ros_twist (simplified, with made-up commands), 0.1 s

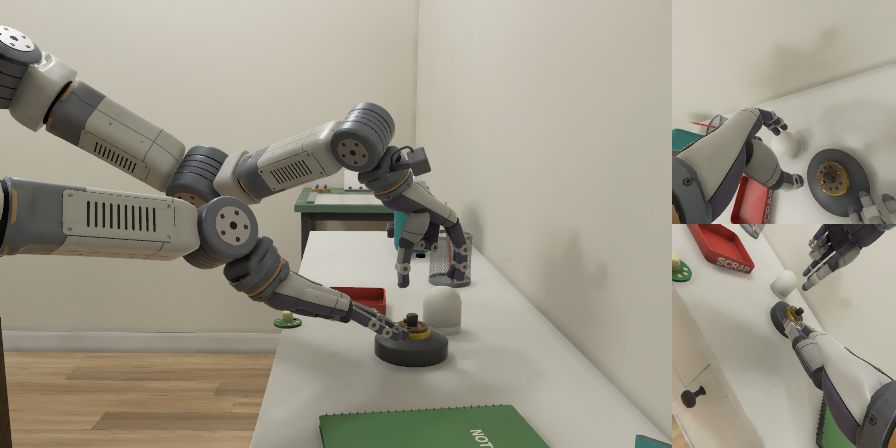R 610 236 11, 18 3 -98, 59 80 14, 30, tips 55 104 75, 27 143 97, 4 153 102, -18 145 97, -40 122 87. L 680 423 97, 0 0 -100, -59 -81 0, 75, tips 15 -2 125, 24 -92 126, 6 -91 125, -10 -41 62, -22 -39 59. Base. Camera 938 -407 318, -43 88 -17, 90 44 0

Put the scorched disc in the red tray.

right_twist: {linear: {x: 0.000, y: 0.000, z: 0.000}, angular: {x: 0.00, y: 0.00, z: 0.00}}
right_gripper: {position: 0.029}
right_thumb: {thumb_x: 0.000, thumb_y: 0.000, thumb_z: 0.000}
right_index: {index_x: 0.000, index_y: 0.000, index_z: 0.000}
right_middle: {middle_x: 0.000, middle_y: 0.000, middle_z: 0.000}
right_ring: {ring_x: 0.000, ring_y: 0.000, ring_z: 0.000}
right_little: {little_x: 0.000, little_y: 0.000, little_z: 0.000}
left_twist: {linear: {x: -0.021, y: -0.123, z: 0.001}, angular: {x: -0.02, y: 0.07, z: -0.05}}
left_gripper: {position: 0.074}
left_thumb: {thumb_x: 0.000, thumb_y: 0.000, thumb_z: 0.000}
left_index: {index_x: 0.000, index_y: 0.000, index_z: 0.000}
left_middle: {middle_x: 0.000, middle_y: 0.000, middle_z: 0.000}
left_ring: {ring_x: 0.000, ring_y: 0.000, ring_z: 0.000}
left_little: {little_x: 0.000, little_y: 0.000, little_z: 0.000}
cmd_vel: {linear: {x: 0.000, y: 0.000}, angular: {z: 0.00}}
